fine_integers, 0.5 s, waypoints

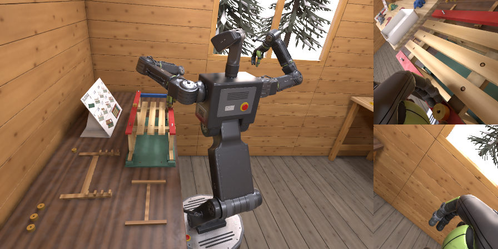R 359 -404 479, 0 0 -100, 98 -18 0, 34, tips 15 22 125, 24 71 126, 6 72 126, -10 40 66, -22 39 60. L 383 182 220, 0 0 -100, 84 -55 1, 30, tips 15 -25 124, 23 -69 125, 6 -70 126, -10 -41 60, -22 -40 54. Base. Camera -917 616 831, 80 -35 -48, -36 -93 7
35935,-40434,47852,-24089,-20149,-12,3415,1525,2223,12473,2407,7111,12592,598,7165,12552,-985,3998,6592,-2153,3876,5978,38258,18225,21976,27587,14903,16,2996,1544,-2479,12412,2332,-6916,12536,621,-7033,12584,-998,-4086,5975,-2181,-3969,5437,0,0,0

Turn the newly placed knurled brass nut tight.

35990,-40315,47873,-24094,-20156,2,3461,1517,2196,12472,2407,7155,12593,594,7127,12558,-989,3990,6590,-2105,3874,5927,38297,18486,21958,14740,27573,-28,3073,1456,-2399,12411,2300,-6930,12517,619,-7040,12580,-999,-4068,6520,-2080,-3862,5956,-3,2,0
